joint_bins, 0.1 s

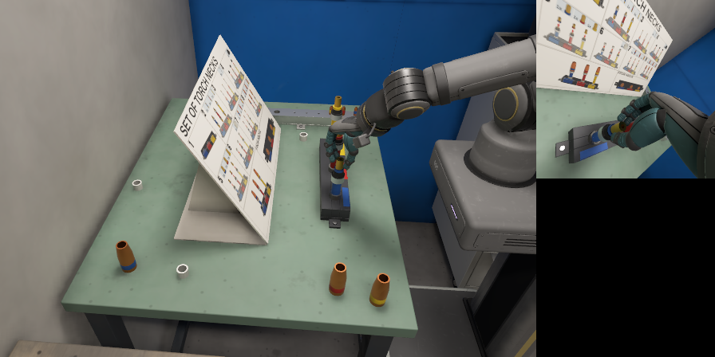R joints 76 -41 91 122 9 43 65, 420 87 133, 0 1 -100, 63 -77 -1, 21, tips 13 23 105, 20 54 105, 5 57 106. Torso joints 568. Base. Camera 515 742 627, 6 -76 -64, -100 -7 0

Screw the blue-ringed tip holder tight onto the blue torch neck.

101 153 98 139 115 104 91 70 128 128 128 128 128 128 128 128 128 128 128 128 128
